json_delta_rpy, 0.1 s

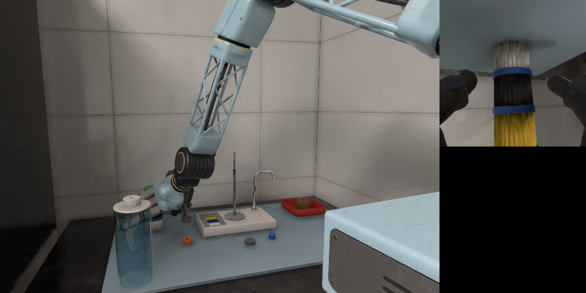R 867 278 80, 68 23 -70, -25 97 8, 82, tips 0 -54 176, 30 124 157, 0 52 178, -30 122 159. Camera -33 414 415, 93 -35 -13, -36 -93 -1

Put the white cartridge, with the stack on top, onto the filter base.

{"arm": {"position": {"x": 4.3, "y": 2.5, "z": -5.0}, "grip": 0.48, "thumb": {"thumb_x": 0.0, "thumb_y": 4.0, "thumb_z": 0.0}, "middle": {"middle_x": 0.0, "middle_y": -4.0, "middle_z": 0.0}}}
